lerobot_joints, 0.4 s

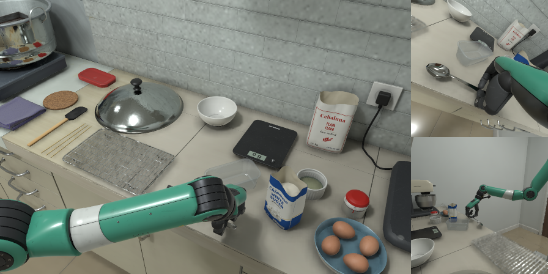R joints 51 24 76 26 -73 -47, 570 -432 37, 0 0 -100, 100 -9 0, 0, tips 23 43 134, 28 67 135, 8 55 88. Camera 79 -635 754, 68 37 -63, 48 -88 1
{"j1.pos": 50.5, "j2.pos": 23.5, "j3.pos": 75.9, "j4.pos": 26.5, "j5.pos": -73.3, "j6.pos": -47.2, "grip.pos": 0, "thumb_x.pos": 23.5, "thumb_y.pos": 43.2, "thumb_z.pos": 133.6, "index_x.pos": 27.7, "index_y.pos": 66.7, "index_z.pos": 134.7, "middle_x.pos": 8.5, "middle_y.pos": 54.5, "middle_z.pos": 88.5}

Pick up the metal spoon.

{"j1.pos": 50.5, "j2.pos": 23.7, "j3.pos": 77.1, "j4.pos": 26.3, "j5.pos": -74.7, "j6.pos": -46.5, "grip.pos": 0, "thumb_x.pos": 24.1, "thumb_y.pos": 46.9, "thumb_z.pos": 131.8, "index_x.pos": 27.8, "index_y.pos": 64.2, "index_z.pos": 133.6, "middle_x.pos": 8.4, "middle_y.pos": 54.4, "middle_z.pos": 89.1}
